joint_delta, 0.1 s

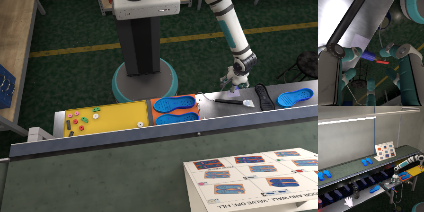R joints -41 60 75 20 47 -127, 503 461 86, -18 17 -97, -87 43 23, 65, tips 0 -40 147, 38 -12 146, 24 32 147, -24 33 147, -39 -12 147. Torso joints 764. Base. Camera 1037 -17 1035, -43 6 -90, 15 99 0

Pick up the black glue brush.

R507519453397509506501t500500500i500500500m500500500r500500499l500500499 B500500500
